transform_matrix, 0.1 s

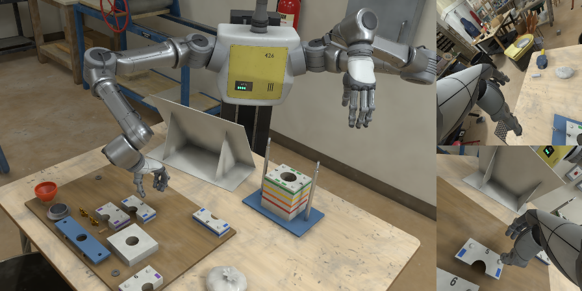R 530 -366 105, 0 1 -100, -73 68 1, 43, tips 14 21 134, 25 80 135, 6 81 135, -11 81 132. L 621 193 464, 0 0 -100, -100 0 0, 104, tips 9 10 133, 25 -112 135, 6 -113 135, -11 -113 131. Base. Camera 1613 -204 953, -85 4 -52, 2 100 6
right matrix: -0.683 -0.730 0.001 0.530 -0.730 0.683 0.011 -0.366 -0.009 0.006 -1.000 0.105; gripper: 0.043; thumb: 0.014 0.021 0.134; index: 0.025 0.080 0.135; middle: 0.006 0.081 0.135; ring: -0.011 0.081 0.132
left matrix: 0.000 -1.000 -0.001 0.621 -1.000 0.000 0.001 0.193 -0.001 0.001 -1.000 0.464; gripper: 0.104; thumb: 0.009 0.010 0.133; index: 0.025 -0.112 0.135; middle: 0.006 -0.113 0.135; ring: -0.011 -0.113 0.131
base: 0.000 0.000 0.000

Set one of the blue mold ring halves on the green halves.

right matrix: -0.682 -0.731 0.003 0.532 -0.731 0.682 0.001 -0.396 -0.003 -0.002 -1.000 0.075; middle: 0.006 0.080 0.135
left matrix: 0.000 -1.000 -0.002 0.621 -1.000 0.000 0.002 0.193 -0.002 0.002 -1.000 0.463
